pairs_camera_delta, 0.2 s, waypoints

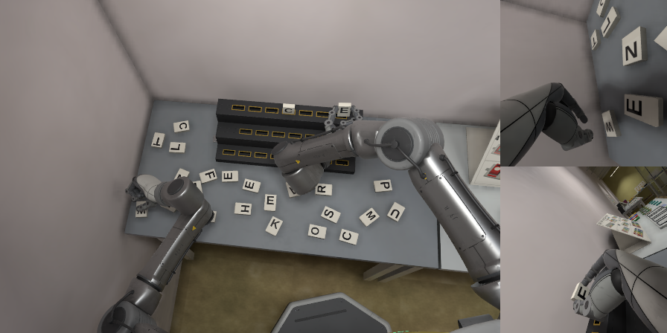R 260 -156 1162, 10 -88 47, 99 3 -16, 16, tips 15 29 134, 16 73 135, 7 49 68, -11 46 60. L -330 107 1231, -57 60 57, 51 79 -32, 5, tips 16 -36 134, 17 -67 136, 7 -47 80, -10 -43 71. Base. Camera 2088, -6 -35 -94

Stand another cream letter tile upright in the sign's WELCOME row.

R: position x=-2 y=+1 z=+11 rotation rx=+8.2 ry=-2.8 rz=+2.1 grip=-16 thumb thumb_x=+1 thumb_y=+20 thumb_z=-6 index index_x=+3 index_y=-19 index_z=-6 middle middle_x=+0 middle_y=-1 middle_z=+1 ring ring_x=+0 ring_y=-1 ring_z=+1 | L: position x=+0 y=+0 z=+0 grip=+1 thumb thumb_x=+0 thumb_y=+0 thumb_z=+1 index index_x=+0 index_y=+0 index_z=+0 middle middle_x=+0 middle_y=+0 middle_z=+0 ring ring_x=+0 ring_y=+0 ring_z=+0
